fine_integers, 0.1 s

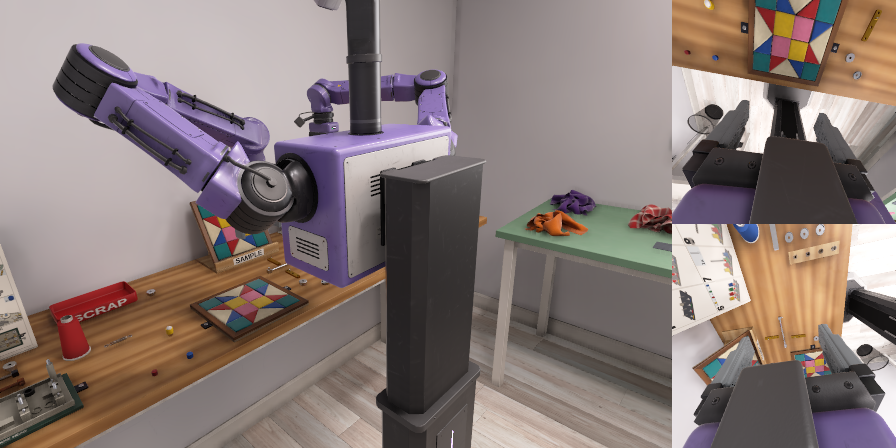R 509 -301 333, 0 0 -100, -100 -1 0, 94. L 305 104 258, 1 0 -100, 1 -100 0, 94. Base. Camera -496 593 577, 69 -64 -33, -69 -72 -5
50948,-30076,33292,22296,-22103,12,9370,30527,10419,25805,31369,91,128,9400,0,0,0

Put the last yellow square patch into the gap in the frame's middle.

51004,-30058,33274,22296,-22103,18,9370,29711,10318,27092,31384,116,-14,9400,-7,0,-2
